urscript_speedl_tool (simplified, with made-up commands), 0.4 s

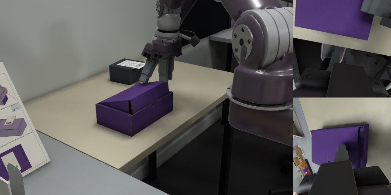R -15 430 1138, -43 84 -33, 47 52 71, 0. L 56 382 1032, -4 100 3, 60 0 80, 16. Base. Camera 543, -1 40 92, 100 1 0

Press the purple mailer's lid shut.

right: speedl(in_tool([0.001, 0.000, 0.001, 0.00, 0.00, 0.00]), a=5)
right: rq_move(255)
left: speedl(in_tool([0.126, -0.070, -0.002, 0.00, 0.00, 0.00]), a=5)
left: rq_move(211)
set_base([0.000, 0.000, 0.000])
